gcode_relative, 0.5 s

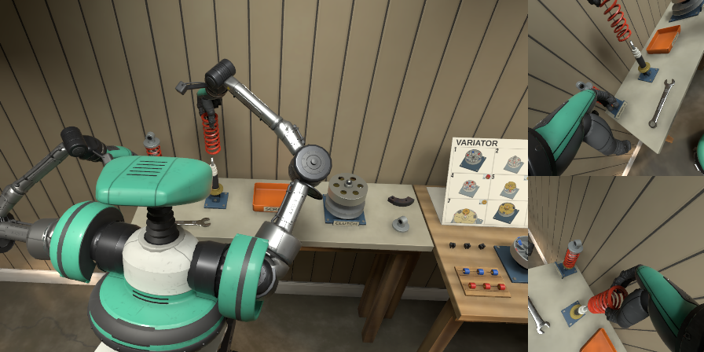R 520 48 1169, 0 0 -100, 77 64 0, 35, tips 15 21 124, 23 70 125, 6 72 125, -10 43 56, -22 41 51. L 350 263 1029, 0 0 -100, -94 34 0, 70, tips 15 -5 125, 24 -89 125, 6 -90 125, -10 -40 66, -22 -39 59. Base. Camera -401 -356 1812, 73 18 -66, 24 -97 1

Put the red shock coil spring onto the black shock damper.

T1 G91 G1 X-4.5 Y2.8 Z-19.3 A-0.7 B3.8 C0.0 S20.2
T2 G91 G1 X0.0 Y0.0 Z0.0 A0.0 B0.0 C0.0 S70.2
